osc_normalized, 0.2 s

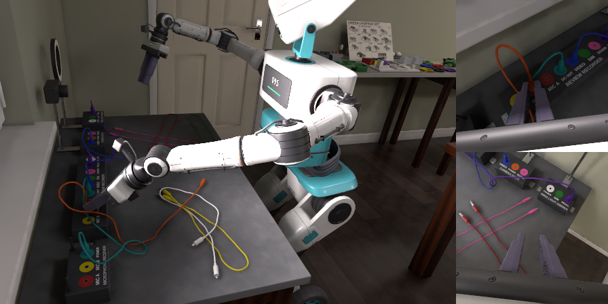R 536 -440 922, 38 18 -91, 42 -91 0, 30. L 739 207 787, 64 -36 -67, -49 -87 0, 11. Base. Camera 668 994 1370, -31 -82 -47, -95 31 9

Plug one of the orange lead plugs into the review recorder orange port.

[0.000, 0.000, 0.000, 0.000, 0.000, 0.000, 0.54, 0.000, 0.000, -0.044, 0.000, 0.000, 0.000, 1.00, 0.000, 0.000, 0.000]
